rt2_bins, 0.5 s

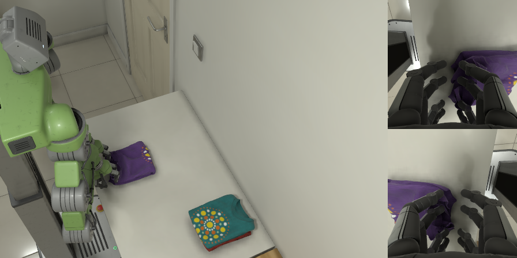R 198 -59 37, 25 0 -97, -97 0 -25, 32, tips 18 -24 146, 18 24 147, -18 24 146, -18 -25 146. L 198 53 36, 25 0 -97, 97 0 25, 22, tips 18 19 146, 18 -19 146, -18 -18 146, -18 19 146. Base. Camera 62 -1042 1658, 29 53 -79, 90 -43 5

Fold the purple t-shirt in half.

0 113 128 130 128 131 128 190 128 128 128 128 128 128 128 128 128 128 128 128 113 128 131 128 130 128 191 128 128 128 128 128 128 128 128 128 128 128 128 128 128 128
